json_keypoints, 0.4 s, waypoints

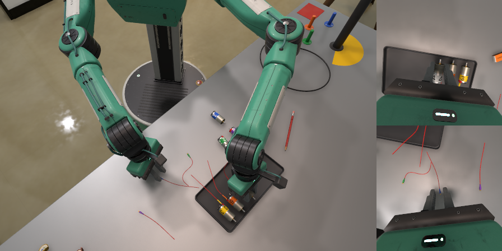R 768 175 45, 10 36 -93, 97 -25 1, 20. L 791 454 49, 18 25 -95, 80 -60 -1, 24. Camera 1028 307 814, -50 -8 -86, -15 99 0
{"right": {"points": [756.2, 131.9, 156.2, 749.0, 180.5, 44.9, 787.9, 170.3, 45.2]}, "left": {"points": [769.2, 423.4, 163.2, 808.3, 440.7, 48.9, 773.1, 466.9, 49.3]}}

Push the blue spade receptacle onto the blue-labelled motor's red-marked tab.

{"right": {"points": [756.9, 132.8, 156.2, 749.7, 181.4, 44.8, 788.6, 171.3, 45.2]}, "left": {"points": [769.4, 424.9, 152.4, 799.1, 448.9, 38.3, 783.1, 460.9, 38.4]}}
